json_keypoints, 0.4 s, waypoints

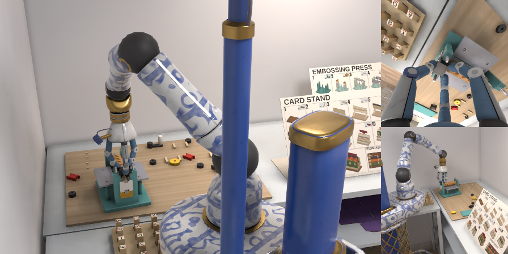R 492 9 153, -6 5 -100, 88 -46 -8, 24, tips 0 -26 151, 15 9 147, -15 9 146. Base. Camera -630 857 935, 63 -65 -43, -72 -70 -1
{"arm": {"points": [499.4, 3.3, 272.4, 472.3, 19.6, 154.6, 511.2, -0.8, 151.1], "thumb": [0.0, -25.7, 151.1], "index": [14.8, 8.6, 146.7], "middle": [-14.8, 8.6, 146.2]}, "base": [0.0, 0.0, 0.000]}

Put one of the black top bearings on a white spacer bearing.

{"arm": {"points": [499.6, 2.8, 257.8, 479.1, 15.7, 139.4, 504.8, 2.2, 137.0], "thumb": [0.0, -15.2, 147.9], "index": [13.6, 2.5, 145.0], "middle": [-13.7, 2.5, 144.6]}, "base": [-0.4, 0.2, 0.000]}
